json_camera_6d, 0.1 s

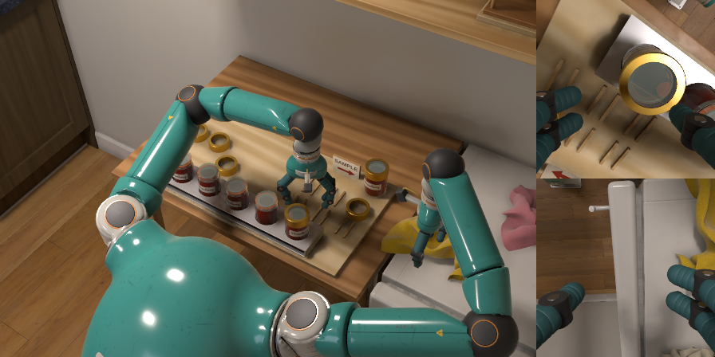R 325 140 1451, 4 68 73, 56 -62 55, 63, tips 0 -41 146, 12 40 146, -12 40 147. L 90 48 1653, 4 68 73, -100 0 6, 67, tips 0 43 146, 12 -42 146, -12 -41 147. Base. Camera 1383, -4 -68 -73
{"right": {"position": [0.325, 0.140, 1.451], "rotation": [-0.829, -0.388, 0.404, 0.559, -0.621, 0.550], "gripper": 0.063, "thumb": [0.000, -0.041, 0.146], "index": [0.012, 0.040, 0.146], "middle": [-0.012, 0.040, 0.147]}, "left": {"position": [0.090, 0.048, 1.653], "rotation": [-0.047, 0.729, -0.683, -0.998, -0.004, 0.065], "gripper": 0.067, "thumb": [0.000, 0.043, 0.146], "index": [0.012, -0.042, 0.146], "middle": [-0.012, -0.041, 0.147]}, "base": [0.000, 0.000, 0.000]}

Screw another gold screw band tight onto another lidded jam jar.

{"right": {"position": [0.325, 0.140, 1.452], "rotation": [-0.829, -0.388, 0.404, 0.559, -0.620, 0.551], "gripper": 0.063, "thumb": [0.000, -0.041, 0.146], "index": [0.012, 0.040, 0.146], "middle": [-0.012, 0.040, 0.147]}, "left": {"position": [0.118, 0.040, 1.664], "rotation": [0.426, 0.648, -0.632, -0.904, 0.340, -0.261], "gripper": 0.068, "thumb": [0.000, 0.043, 0.146], "index": [0.012, -0.041, 0.146], "middle": [-0.012, -0.042, 0.147]}, "base": [0.000, 0.000, 0.000]}
